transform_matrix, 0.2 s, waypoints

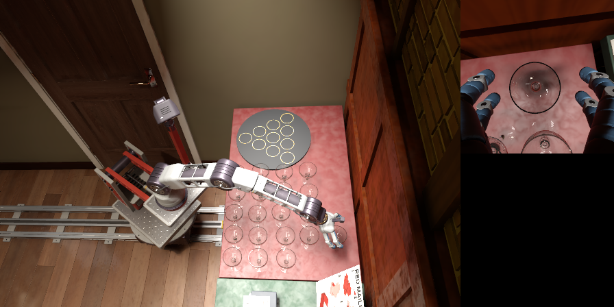R 1109 307 148, 43 25 -87, 50 -87 0, 112, tips 18 -64 147, 18 64 147, -18 63 147, -18 -63 147. Base. Camera 1355 -383 1852, -45 36 -82, 76 64 -13
matrix: 0.754 0.498 0.428 1.109 0.432 -0.867 0.249 0.307 0.495 -0.003 -0.869 0.148; gripper: 0.112; thumb: 0.018 -0.064 0.147; index: 0.018 0.064 0.147; middle: -0.018 0.063 0.147; ring: -0.018 -0.063 0.147
base: 0.000 0.000 0.000

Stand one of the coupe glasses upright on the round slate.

matrix: 0.754 0.499 0.427 1.107 0.433 -0.867 0.249 0.308 0.494 -0.003 -0.869 0.133; gripper: 0.103; thumb: 0.018 -0.058 0.147; index: 0.018 0.058 0.147; middle: -0.018 0.058 0.147; ring: -0.018 -0.058 0.147
